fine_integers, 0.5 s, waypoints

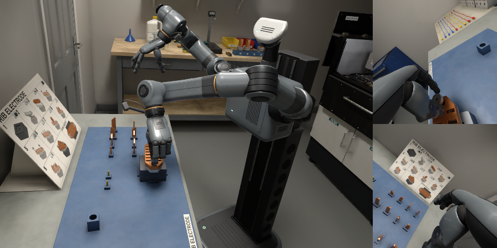R 453 -281 305, 0 0 -100, 95 -31 0, 96, tips 17 -13 122, 29 106 123, 6 107 125, -18 107 121. L 593 93 125, -1 0 -100, -9 -100 0, 12, tips 17 -26 124, 25 -66 125, 6 -44 75, -13 -40 66. Base. Camera 938 779 650, -49 -74 -45, -85 51 9
45314,-28125,30546,25367,18511,35,9600,1686,-1271,12193,2906,10598,12349,560,10701,12461,-1797,10680,12108,59274,9264,12537,-31359,1411,140,1227,1688,-2621,12406,2523,-6595,12501,560,-4402,7499,-1310,-4012,6633,0,0,0

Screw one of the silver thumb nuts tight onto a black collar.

45322,-28025,30519,25214,18688,98,9600,1682,-1266,12195,2905,10593,12350,560,10697,12462,-1797,10676,12109,59442,9457,12502,-30270,8498,143,0,1789,-3473,12165,2495,-5821,12341,560,-4402,7299,-1310,-4012,6533,2,-1,-10
